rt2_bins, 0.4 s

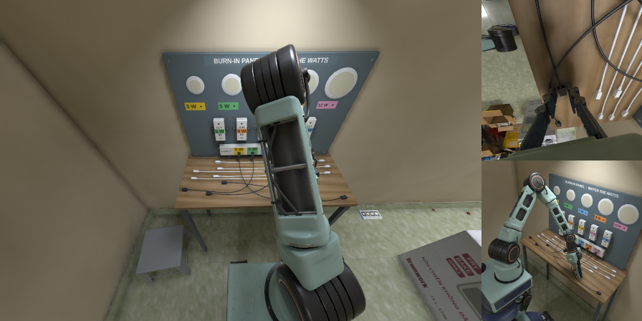R 413 -194 26, 7 -37 -93, 98 18 0, 26. Base. Camera 0 133 684, 69 -1 -72, -2 -100 0

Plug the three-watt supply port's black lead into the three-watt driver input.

0 128 128 128 128 128 128 243 128 128 128
